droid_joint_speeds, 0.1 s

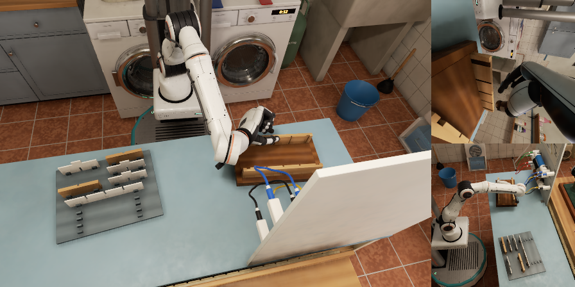R joints -14 28 85 6 132 118, 496 345 918, -3 85 -52, -100 -4 -1, 6, tips 19 45 176, 30 88 178, 8 57 90, -14 54 84, -30 54 78. Torso joints 313. Camera 1043 23 1733, -54 11 -84, 13 99 5

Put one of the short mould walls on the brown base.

[0.16, -0.12, 0.08, 0.11, -0.31, -0.48, 0.95, 0.000, 0.000, 0.000, 0.000, 0.000, 0.000, 0.000, 0.000, 0.000, 0.000, 0.000, 0.000, 0.000, 0.000, 0.000, 0.000]
